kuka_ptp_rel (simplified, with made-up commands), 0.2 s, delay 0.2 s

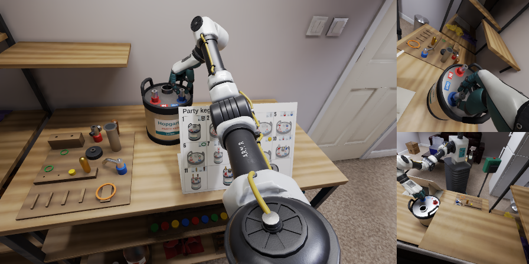R joints 67 55 52 63 -104 -55, 489 -613 235, 0 1 -100, 84 54 0, 16, tips 15 31 124, 23 61 125, 6 63 125, -10 40 65, -21 39 59. Torso joints 282. Base. Head -56 38. Camera 83 -78 609, 38 -65 -65, -83 -56 7

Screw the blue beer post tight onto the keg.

PTP_REL {A1 -3.86, A2 1.54, A3 4.27, A4 2.62, A5 2.14, A6 4.48}
GRIP(0.0)
SET_thumb({thumb_x 0.1, thumb_y -3.1, thumb_z 1.7})
SET_index({index_x -0.2, index_y 1.9, index_z 0.8})
SET_middle({middle_x -1.0, middle_y 1.4, middle_z 0.6})
SET_ring({ring_x 0.0, ring_y -0.1, ring_z -1.2})
SET_little({little_x 0.5, little_y -1.3, little_z -1.2})
